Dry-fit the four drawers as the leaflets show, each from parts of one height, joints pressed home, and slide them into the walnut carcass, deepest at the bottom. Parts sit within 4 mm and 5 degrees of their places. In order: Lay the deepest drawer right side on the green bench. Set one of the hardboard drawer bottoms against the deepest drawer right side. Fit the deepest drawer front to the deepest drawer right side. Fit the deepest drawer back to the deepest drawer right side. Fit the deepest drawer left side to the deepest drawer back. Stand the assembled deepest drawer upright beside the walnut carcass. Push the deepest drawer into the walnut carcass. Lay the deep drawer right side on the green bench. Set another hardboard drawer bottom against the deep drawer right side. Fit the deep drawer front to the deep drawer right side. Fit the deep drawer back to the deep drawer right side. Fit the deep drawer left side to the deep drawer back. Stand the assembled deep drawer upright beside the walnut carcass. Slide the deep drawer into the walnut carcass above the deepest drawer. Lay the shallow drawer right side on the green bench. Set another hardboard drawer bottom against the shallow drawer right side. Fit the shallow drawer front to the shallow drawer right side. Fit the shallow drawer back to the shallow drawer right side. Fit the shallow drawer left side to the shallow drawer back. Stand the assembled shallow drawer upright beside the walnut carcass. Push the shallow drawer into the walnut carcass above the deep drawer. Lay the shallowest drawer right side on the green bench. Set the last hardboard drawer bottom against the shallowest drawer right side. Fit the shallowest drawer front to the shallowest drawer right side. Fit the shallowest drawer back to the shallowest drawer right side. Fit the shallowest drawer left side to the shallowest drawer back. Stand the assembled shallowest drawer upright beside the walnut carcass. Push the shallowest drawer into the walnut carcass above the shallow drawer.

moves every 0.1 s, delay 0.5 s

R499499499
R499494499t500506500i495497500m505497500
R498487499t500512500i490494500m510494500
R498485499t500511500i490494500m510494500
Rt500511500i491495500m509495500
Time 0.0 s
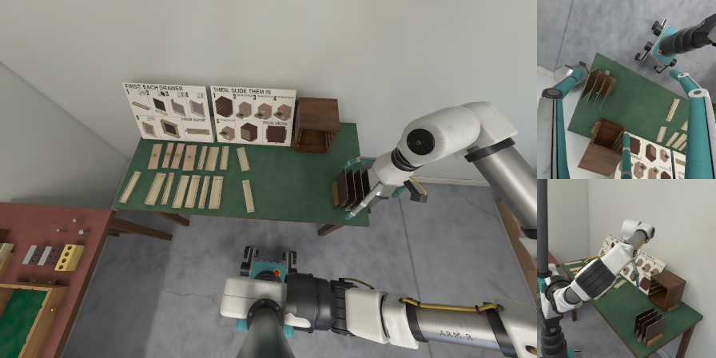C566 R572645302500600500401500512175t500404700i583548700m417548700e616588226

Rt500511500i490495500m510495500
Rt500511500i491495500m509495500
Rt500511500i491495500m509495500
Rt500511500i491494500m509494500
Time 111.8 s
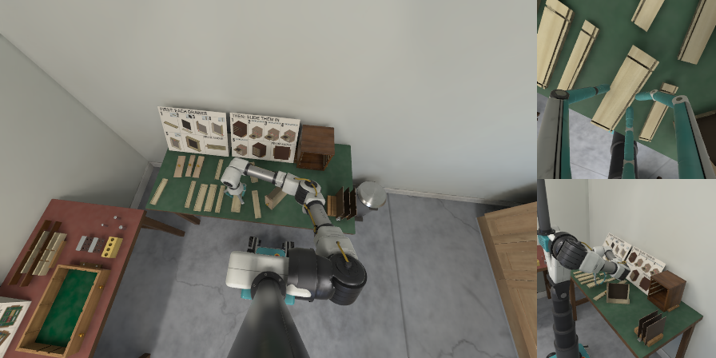C567 R455784343499600500600501493046t500458699i515517697m483517697e541707323

hold
hold
hold
hold
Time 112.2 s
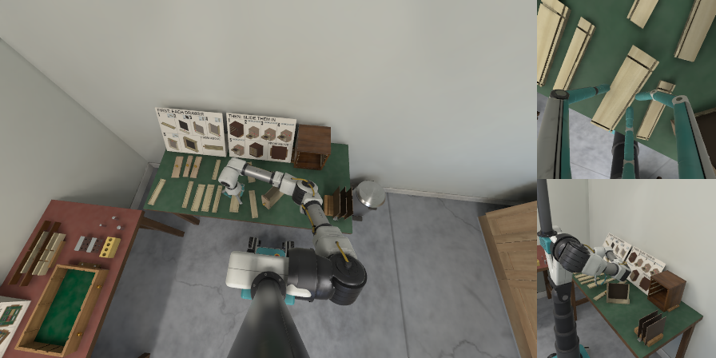C567 R453785343501600499600499493046t500458699i515517697m483517697e539707322

hold
hold
R500485499500498500500
R503470500500495500500i492482495m508485496
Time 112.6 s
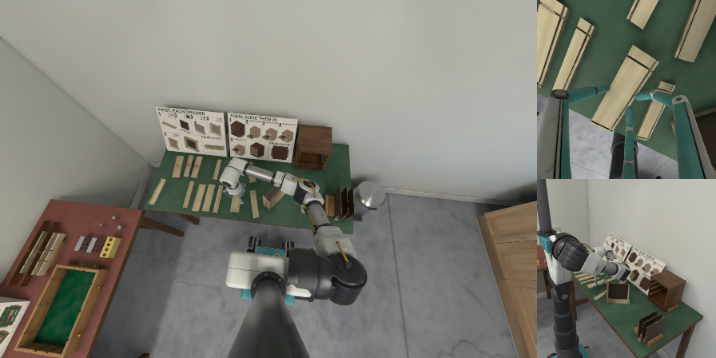C567 R455785343500600500600500493046t500458699i515517697m483517697e541707323

R507454501500490500500
R512447500500484500500
R518442501500477500500
R524442501499470499500
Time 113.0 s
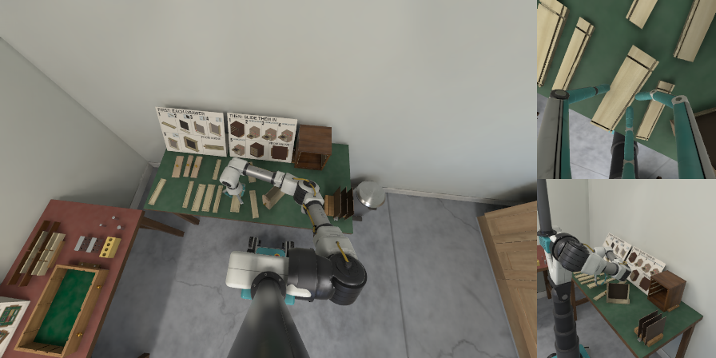C567 R455784343500600500600500493046t500458699i515517697m483517697e541706323

R530446502499462499500e528470514
R535452503499455499500e533472511
R538461503499451500500
R541471503498448500500
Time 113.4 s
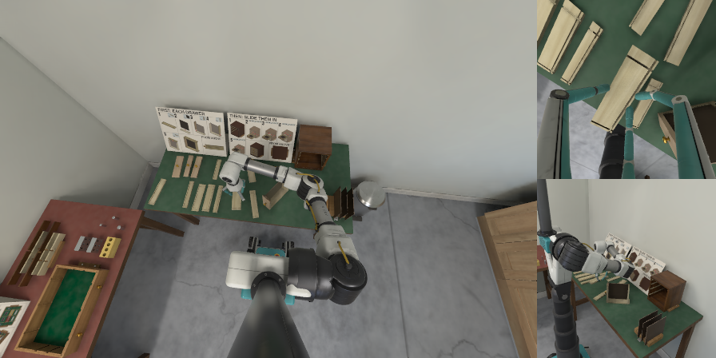C567 R459767344500600500600500510046t500458699i515517697m483517697e547699328

R541481503498447500500
R541489503499447500500
R541495503499447500500i492481495m507484496
R541500503499447500500
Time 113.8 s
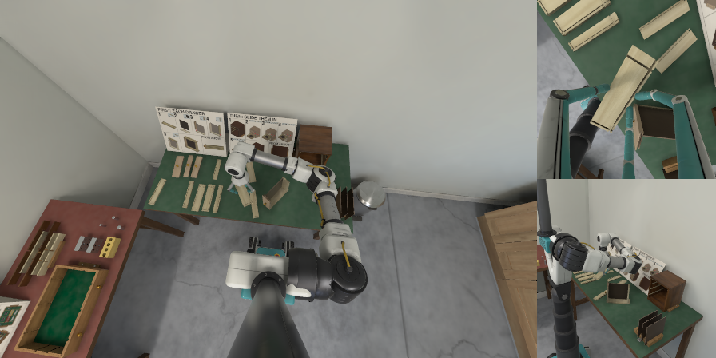C567 R470751345500600500583500555046t500458699i515517697m483517697e557689332

R541503503499447500500
R541506503499447500500e538495489
R540507503498448500500
R538507503498450500500
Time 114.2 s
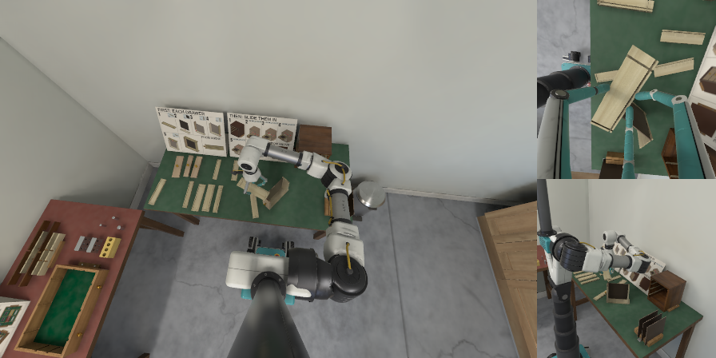C567 R484746346500600499536501593046t500458699i515517697m483517697e571682332

R533506503499457500500
R526505502499466500500
R515502500499478500500
hold
